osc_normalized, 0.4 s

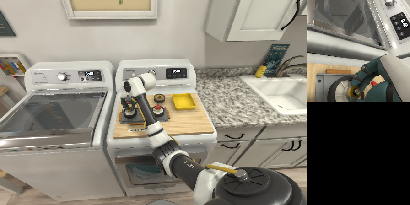R 584 -225 1052, 4 -2 -100, 88 48 2, 16, tips 15 31 124, 24 62 126, 6 63 125, -11 43 56, -22 42 51. Base. Head -33 40. Camera 65 -50 1544, 64 -41 -65, -54 -84 0

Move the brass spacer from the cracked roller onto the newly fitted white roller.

[0.004, 0.002, -0.019, 0.000, 0.000, 0.000, 0.97, 0.000, 0.000, 0.000, 0.000, 0.000, 0.000, 0.000, 0.000, 0.000, 0.000, 0.000, 0.000, 0.000, 0.000, 0.000, 0.000, 0.000, 0.000, 0.000, 0.000]
